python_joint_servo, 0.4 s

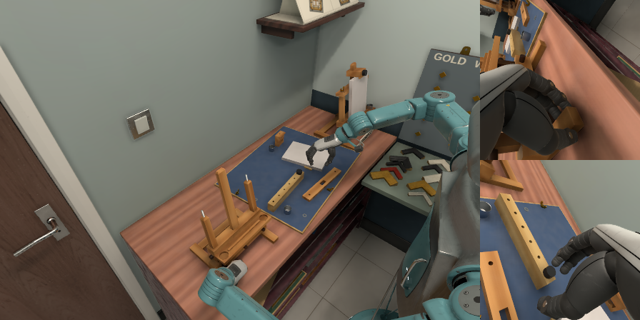R joints 87 76 -88 117 61 -45 32, 507 -311 936, 9 1 -100, 94 34 9, 44, tips 15 17 124, 24 76 125, 6 76 125. L joints 56 29 -35 58 82 -76 -100, 604 239 818, 34 -5 -94, 15 99 0, 23, tips 13 -28 124, 25 -65 125, 6 -66 125. Torso joints 282. Base. Camera 311 593 1696, 42 -65 -64, -86 -50 -6
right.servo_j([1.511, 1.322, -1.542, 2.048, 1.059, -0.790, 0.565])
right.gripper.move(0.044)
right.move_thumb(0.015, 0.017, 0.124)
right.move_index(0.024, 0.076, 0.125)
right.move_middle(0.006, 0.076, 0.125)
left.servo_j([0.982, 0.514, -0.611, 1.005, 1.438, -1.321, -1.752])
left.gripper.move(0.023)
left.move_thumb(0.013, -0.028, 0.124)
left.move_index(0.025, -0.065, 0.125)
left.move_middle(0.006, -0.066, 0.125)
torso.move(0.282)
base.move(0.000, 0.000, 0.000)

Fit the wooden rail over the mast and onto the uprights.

right.move_thumb(0.015, 0.016, 0.124)
right.move_middle(0.007, 0.076, 0.125)
left.servo_j([0.994, 0.510, -0.614, 0.985, 1.433, -1.323, -1.765])
left.gripper.move(0.008)
left.move_thumb(0.020, -0.063, 0.108)
left.move_index(0.021, -0.046, 0.118)
left.move_middle(0.005, -0.047, 0.117)
